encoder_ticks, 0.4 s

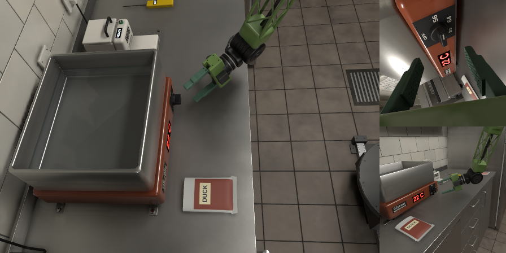R joints 14 49 110 -56 -62 114, 986 -49 984, 78 56 -27, -27 -7 -96, 69. Torso joints 665. Camera 856 587 1846, 13 -50 -85, -99 -4 -13
2207,2605,3300,1408,1346,3341,69,665

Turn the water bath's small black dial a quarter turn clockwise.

2214,2500,3321,1249,1549,3494,103,664
